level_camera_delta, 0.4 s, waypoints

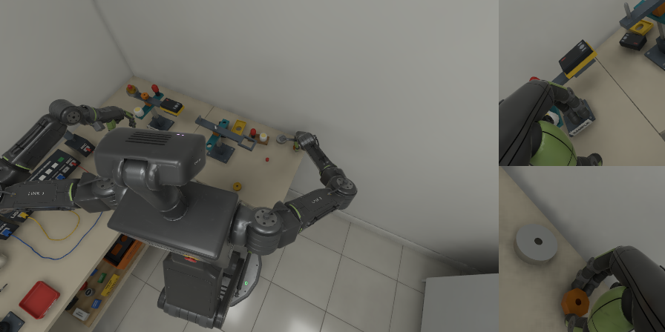R 241 995 658, 0 100 0, 17 0 98, 28, tips 14 24 124, 24 67 125, 6 67 125, -10 40 64, -22 39 58. L -501 721 560, 1 100 0, -51 1 -86, 45, tips 15 -16 124, 24 -77 125, 6 -77 125, -10 -40 66, -22 -39 59. Base. Camera 1017, -1 88 48, 100 1 0

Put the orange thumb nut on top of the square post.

R490478499499490501484t503525492i498486496m500490496r500500496l501501496 L500500500500500500501t500500500i500499500m500499500r500500500l500500500 B500500500
